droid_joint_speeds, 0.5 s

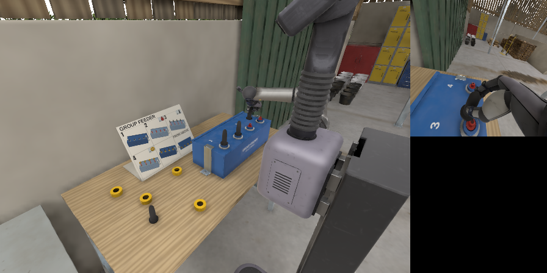R joints 144 82 33 104 50 93 -36, 460 -500 263, 47 -21 -86, -42 -91 0, 18, tips 12 21 105, 20 52 105, 6 52 105, -8 34 53. Torso joints 805. Base. Camera -57 482 713, 57 -65 -50, -75 -66 0

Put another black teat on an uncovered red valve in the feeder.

[0.00, 0.02, -0.01, 0.08, 0.00, 0.11, 0.13, 0.96, 0.003, 0.000, 0.000, 0.000, 0.000, 0.000, 0.000, 0.000, 0.000, 0.000, 0.000, 0.000, 0.000, 0.000, 0.000, 0.000]
